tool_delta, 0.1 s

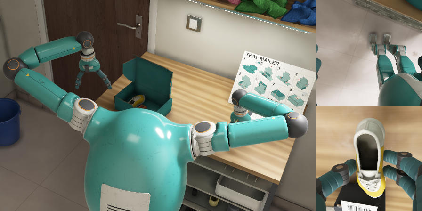R 451 1299 1370, 21 97 8, -87 15 46, 31, tips 0 -24 145, 12 24 147, -12 25 146. L -225 1148 1491, 11 99 0, 98 -11 -17, 126, tips 0 75 145, 12 -74 147, -12 -74 147. Base. Camera 2261, 4 64 77, 100 -6 0

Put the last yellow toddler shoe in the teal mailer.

R509519460500500501485t500512496i500489497m500491497 L500500500i500500500m500500500
